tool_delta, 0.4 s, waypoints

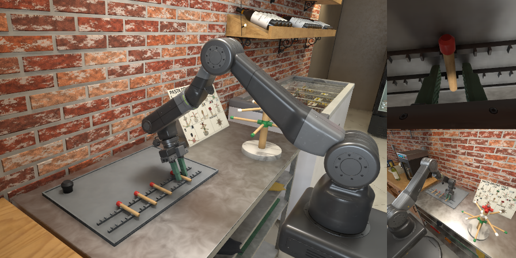R -21 549 951, 34 91 -25, 59 -1 81, 28. Base. Camera 577, 2 35 94, 100 -5 0

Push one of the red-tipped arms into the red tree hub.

R500500500501500500472 B500500500
